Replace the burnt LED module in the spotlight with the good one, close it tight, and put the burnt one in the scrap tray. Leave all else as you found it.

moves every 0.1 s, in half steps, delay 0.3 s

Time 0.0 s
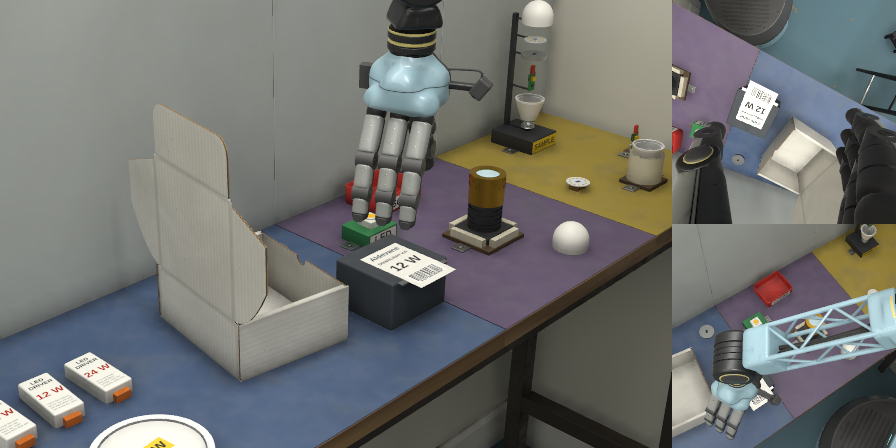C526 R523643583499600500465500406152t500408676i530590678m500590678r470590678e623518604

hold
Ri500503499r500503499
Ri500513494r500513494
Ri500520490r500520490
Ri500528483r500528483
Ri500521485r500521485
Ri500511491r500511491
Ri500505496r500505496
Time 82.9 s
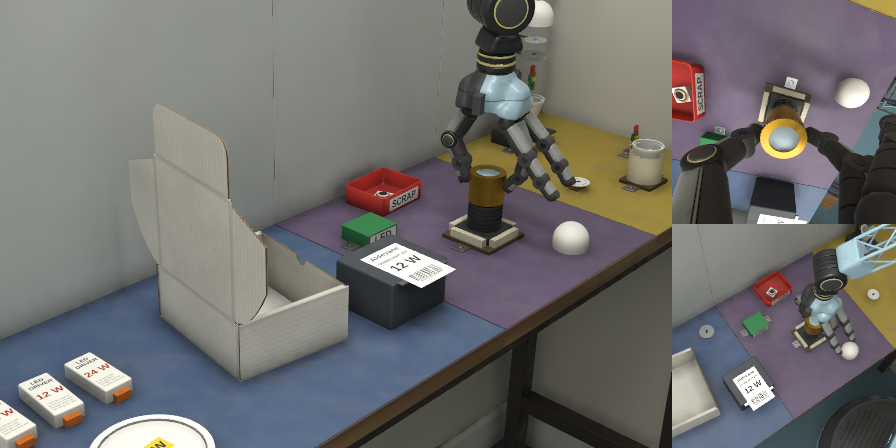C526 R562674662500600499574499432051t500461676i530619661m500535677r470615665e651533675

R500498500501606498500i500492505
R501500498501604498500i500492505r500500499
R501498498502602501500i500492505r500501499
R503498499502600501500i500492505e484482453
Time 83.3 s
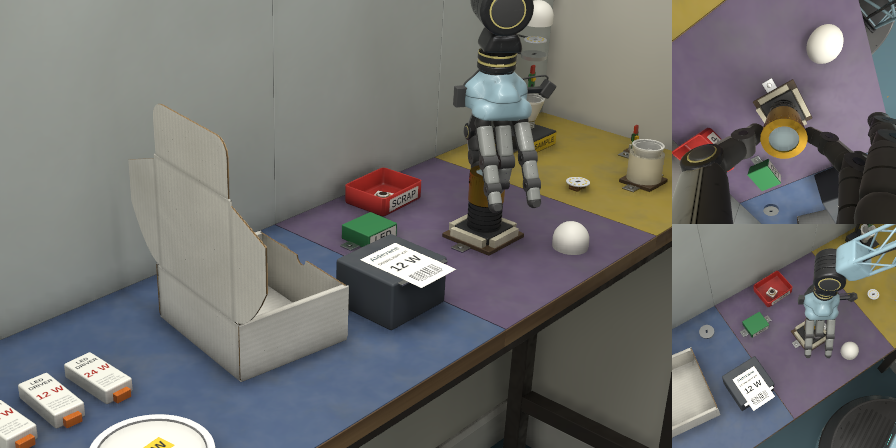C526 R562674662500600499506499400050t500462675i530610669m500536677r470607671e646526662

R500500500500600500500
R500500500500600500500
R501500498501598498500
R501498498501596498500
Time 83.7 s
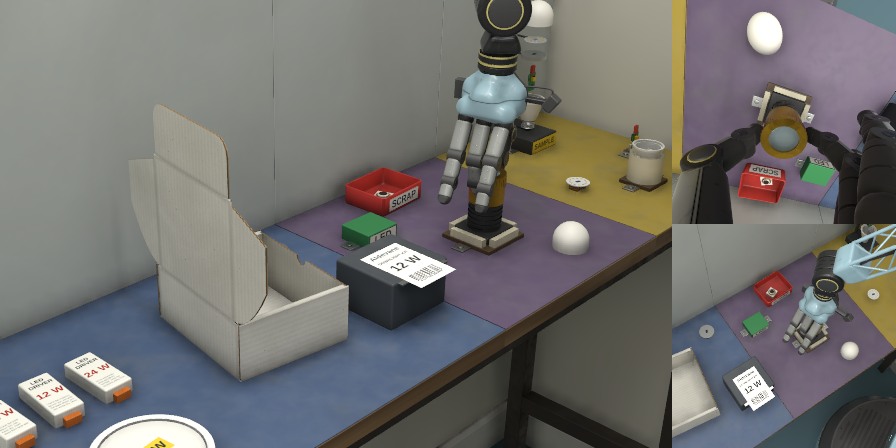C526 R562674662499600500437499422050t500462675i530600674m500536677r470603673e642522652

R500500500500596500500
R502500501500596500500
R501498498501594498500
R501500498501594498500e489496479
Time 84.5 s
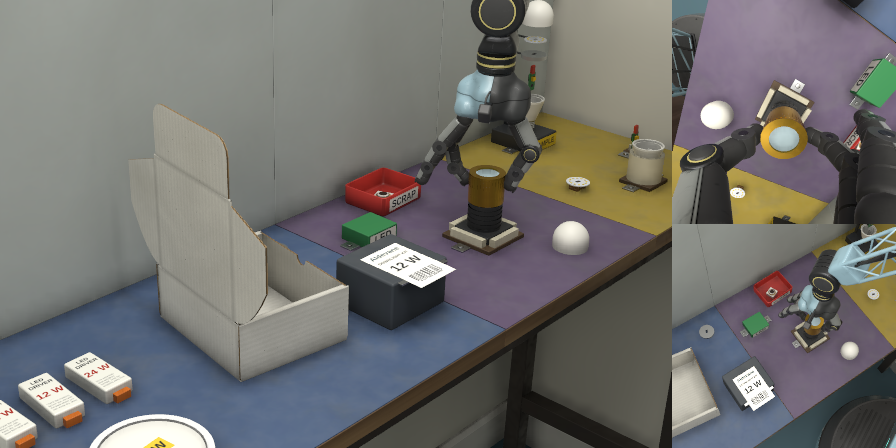C526 R562675662500600501412499548050t500462675i530599675m500536677r470603673e635519639

R500500500501594498500
R500498500501594498500
R500498500500594500500
R500498500500594500500e494500489
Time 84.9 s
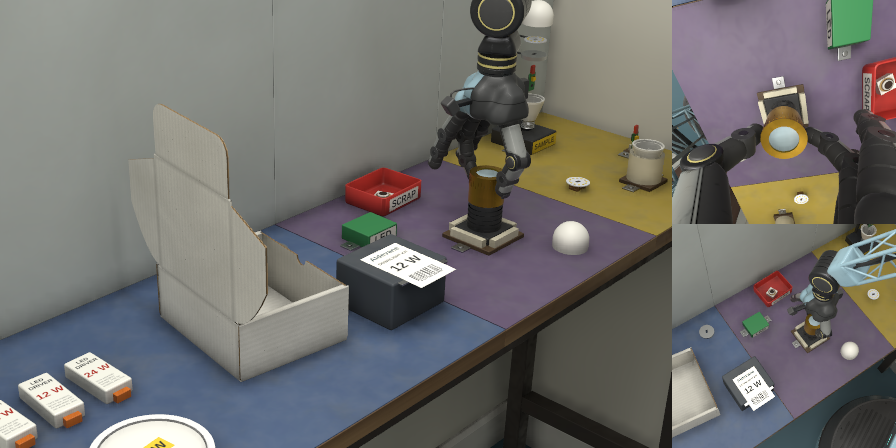C526 R562675662500600501461499592050t500462675i530599675m500536677r470603673e632518634

R500498500500594500500
R498500499500592500500
R498498499500592500500
R500498500500594500500
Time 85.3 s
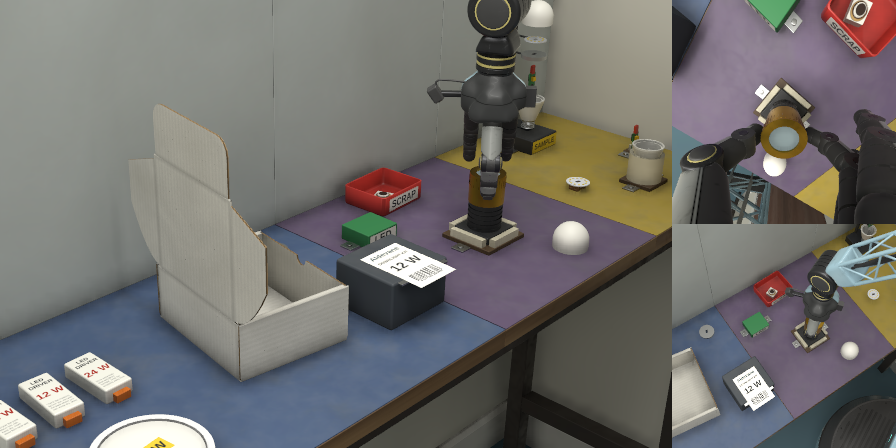C526 R562675662501600500528499596050t500462675i530599675m500536677r470603673e631518631

R500498500500594500500
R500498500500580500500
R500498500500544500500
R500498500500514500500
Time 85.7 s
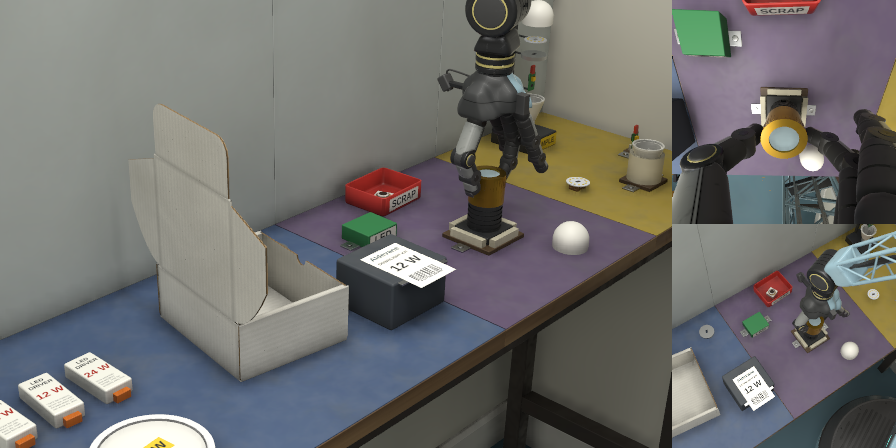C526 R562675662501600500582500557050t500462675i530599675m500536677r470603673e628518628

hold
hold
R500498500500510500500
R500498500500522500500
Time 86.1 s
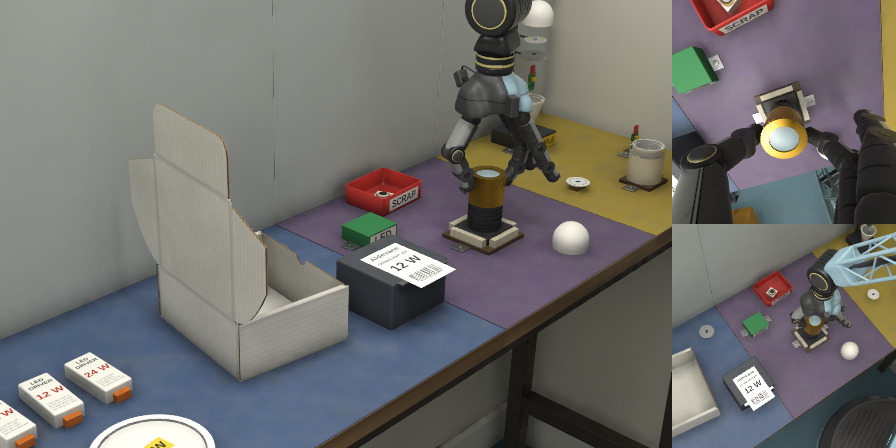C526 R562675662501600500591500540050t500462675i530599675m500536677r470603673e628518627

R500498500500526500500
R500498500500524500500
R500498500500516500500
hold
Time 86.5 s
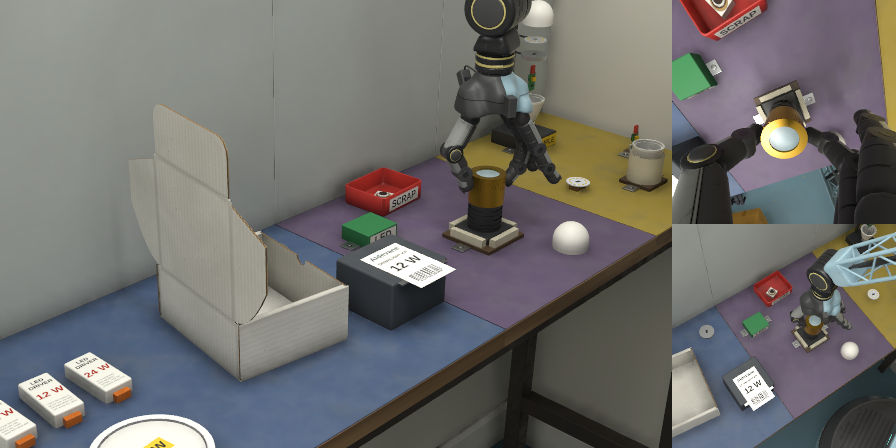C526 R561675662501600499595499530050t500462675i530599675m500536677r470603673e627518626

hold
R500498500500508500500
R500500500500514500500
R500500500500512500500
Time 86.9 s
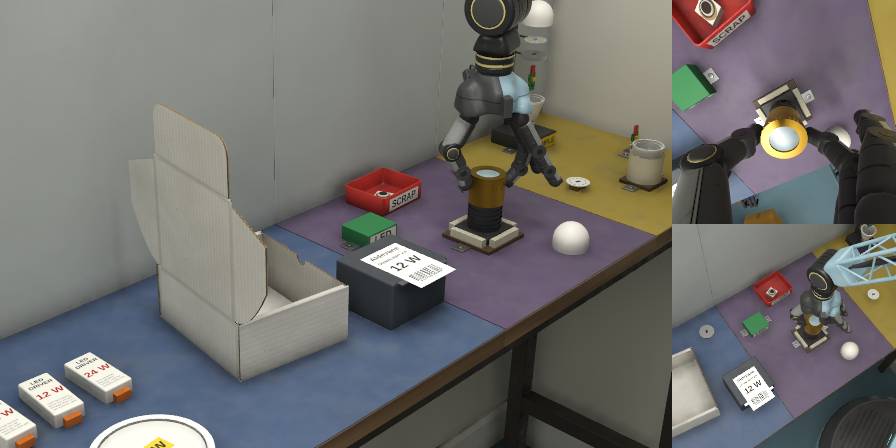C526 R561675662501600499597499524050t500462675i530599675m500536677r470603673e627518626

hold
hold
hold
hold
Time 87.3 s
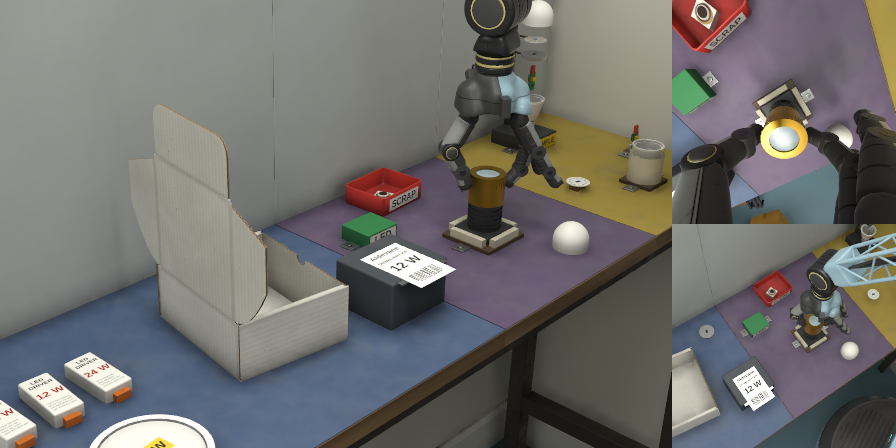C526 R561675662501600499598499520050t500462675i530599675m500536677r470603673e627518626

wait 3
Rt500513497m500481495r500503499
Rt500501500m500499500r500501500
Rt500499500m500500501
R500500500500504500500m500499500
Rt500499500m500500499
R500498500t500499500i500502499r500502499
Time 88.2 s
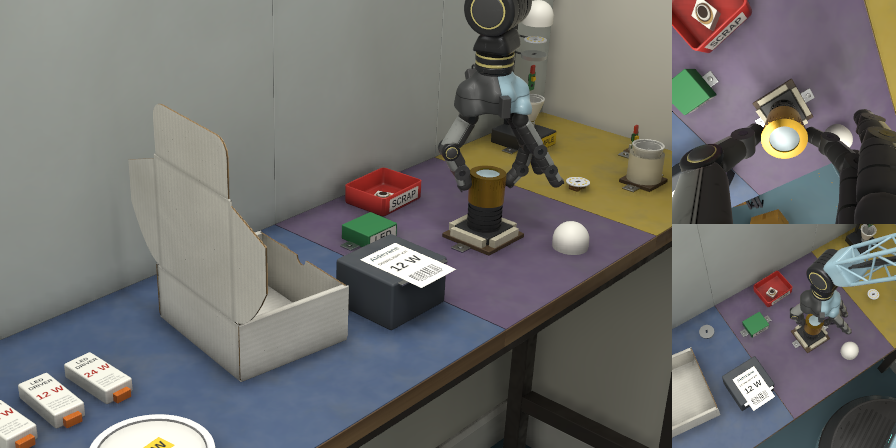C526 R561675662501600499598499519054t500461676i530599675m500538678r470604673e627518626

R500486500t500495500i500505497m500504500r500505497
R500470500t500490500i500514491m500509500r500509494
R500446500t500488500i500518488m500512500r500515489
R500426500t500488500i500515490m500511500r500510492
R500412500t500490500i500512491m500509500r500507495
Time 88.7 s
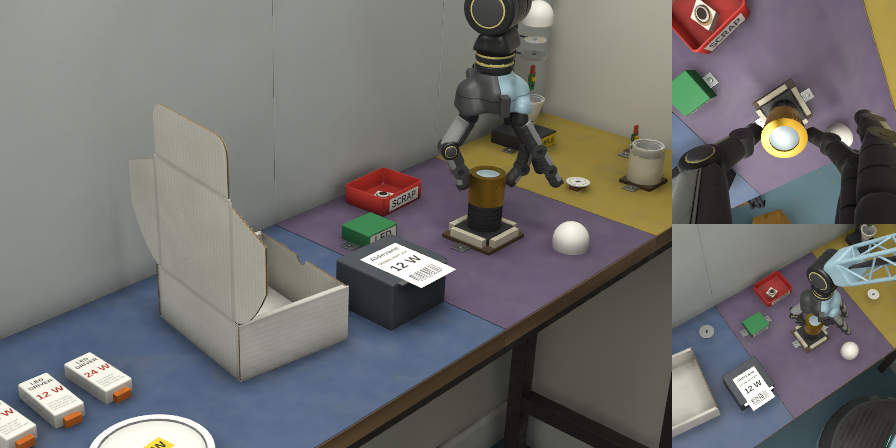C526 R561673662501600499598499518059t500458676i530602673m500540678r470606672e629517624

R500412500i500507494r500511491
R500430500
R500452500i500503497
R500476500
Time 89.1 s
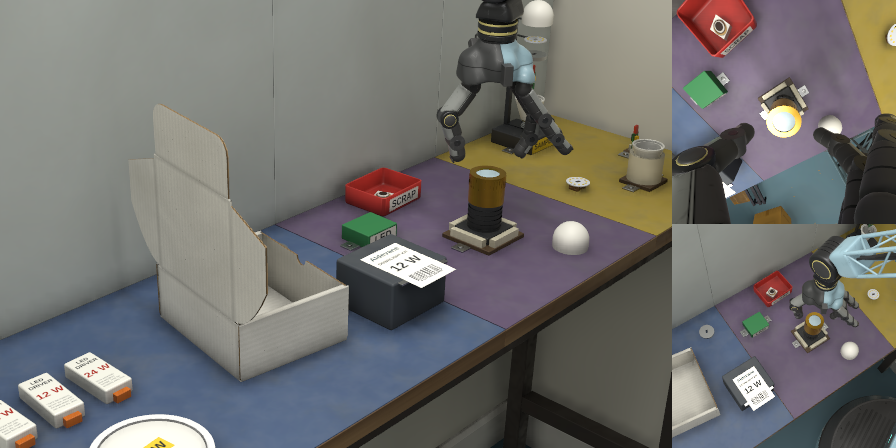C526 R561657662500600500598500518085t500445676i530621660m500553678r470614666e640514618

Ri500504496
Rr500501499
hold
Ri500503497
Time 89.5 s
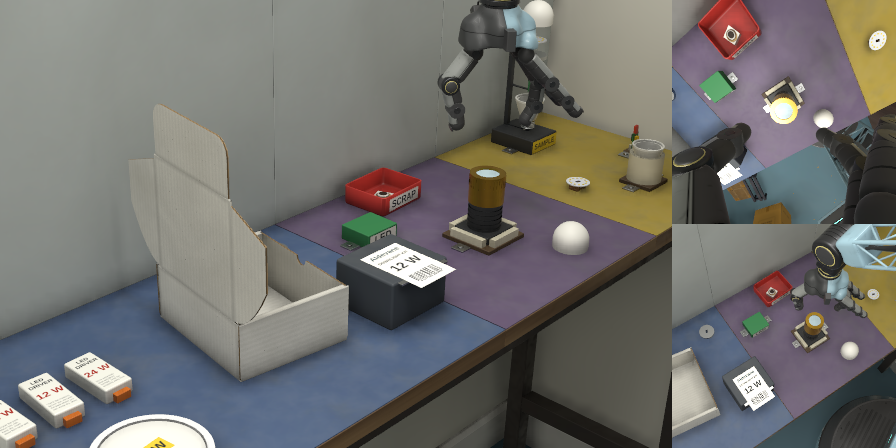C526 R562648662500600499598500518089t500443676i530622660m500555678r470624658e644513616

hold
hold
hold
Ri500503497
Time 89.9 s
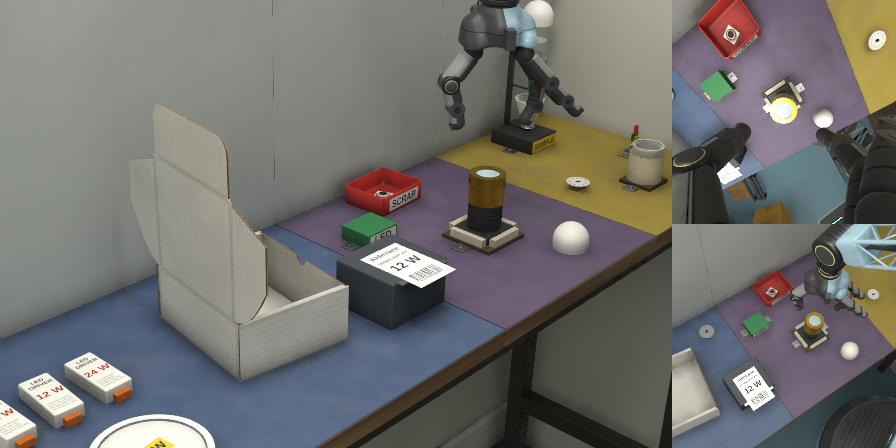C526 R562649662501600499598499518089t500443676i530621660m500555678r470623658e643513616

hold
hold
Ri500503497
hold
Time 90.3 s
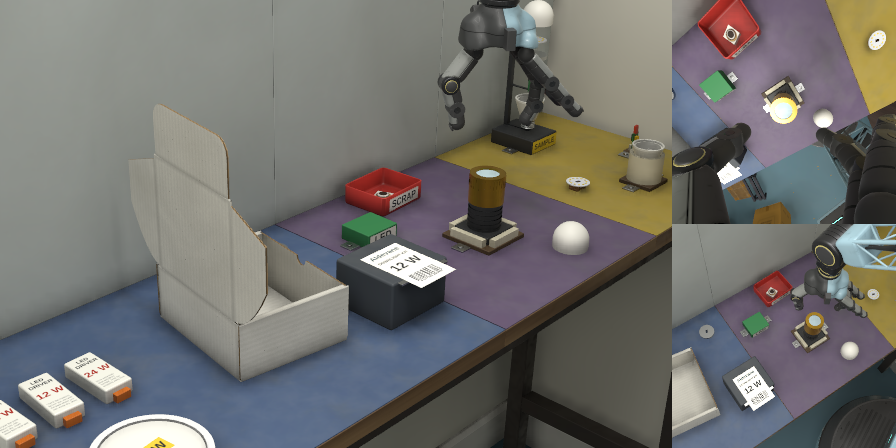C526 R562649662501600499598499518089t500443676i530620661m500555678r470623658e643513616

Ri500503497
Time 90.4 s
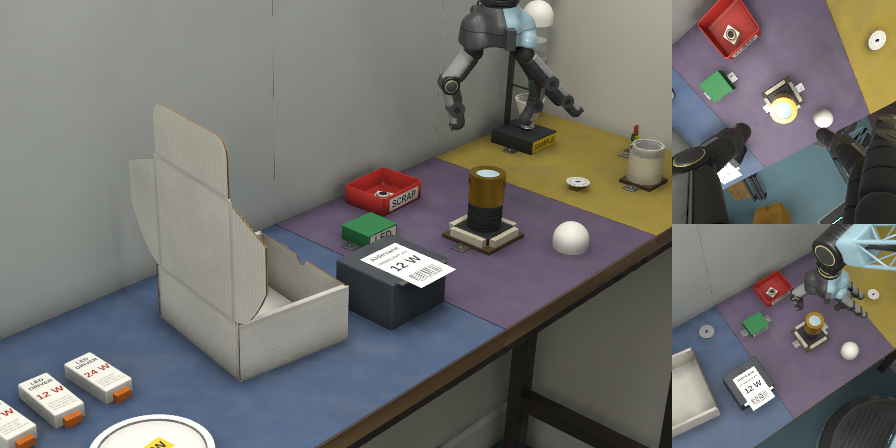C526 R562649662501600499598499518089t500443676i530620661m500555678r470623658e643513616

Ri500503497
Ri500503497
Ri500503497
hold
Ri500505496
hold
hold
Ri500505496
Ri500505496
hold
hold
Ri500502498
done
